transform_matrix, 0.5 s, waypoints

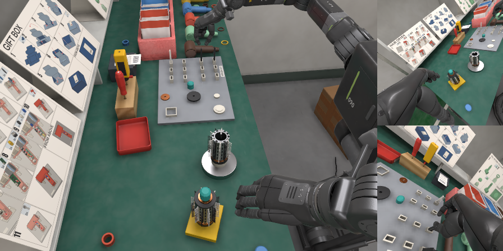R 495 -507 151, 8 0 -100, 99 -10 8, 6, tips 15 31 124, 16 62 125, 7 44 74, -10 40 66, -22 39 60. L 435 349 334, -9 -15 -98, -86 50 0, 96, tips 15 12 123, 21 -106 124, 4 -106 125, -13 -107 122, -28 -104 102. Base. Camera 594 593 840, -1 -67 -74, -100 6 -3
right matrix: 0.102 0.991 0.085 0.495 0.995 -0.103 0.003 -0.507 0.012 0.084 -0.996 0.151; gripper: 0.006; thumb: 0.015 0.031 0.124; index: 0.016 0.062 0.125; middle: 0.007 0.044 0.074; ring: -0.010 0.040 0.066; little: -0.022 0.039 0.060
left matrix: -0.494 -0.865 -0.090 0.435 -0.851 0.502 -0.152 0.349 0.177 0.002 -0.984 0.334; gripper: 0.096; thumb: 0.015 0.012 0.123; index: 0.021 -0.106 0.124; middle: 0.004 -0.106 0.125; ring: -0.013 -0.107 0.122; little: -0.028 -0.104 0.102
base: 0.000 0.000 0.000

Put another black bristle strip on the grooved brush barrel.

right matrix: 0.138 0.987 0.085 0.496 0.990 -0.138 -0.004 -0.551 0.008 0.085 -0.996 0.123; thumb: 0.016 0.032 0.124; index: 0.015 0.061 0.125; middle: 0.007 0.043 0.074; ring: -0.010 0.040 0.065; little: -0.021 0.039 0.059
left matrix: -0.494 -0.865 -0.091 0.435 -0.851 0.502 -0.153 0.349 0.178 0.002 -0.984 0.334
